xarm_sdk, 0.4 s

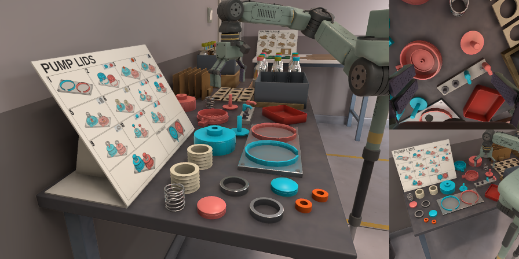R 621 -203 114, -1 0 -100, -77 -64 1, 120. Base. Camera 712 797 315, 4 -94 -35, -100 -3 -2
arm.set_servo_cartesian([621.4, -203.5, 113.5, 179.7, 0.2, -50.5])
arm.set_gripper_position(850)
base.move(0.0, 0.0, 0.0)

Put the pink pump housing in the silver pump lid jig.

arm.set_servo_cartesian([682.0, -145.5, 78.9, 180.0, -0.3, -64.0])
base.move(-0.1, 0.1, 0.0)
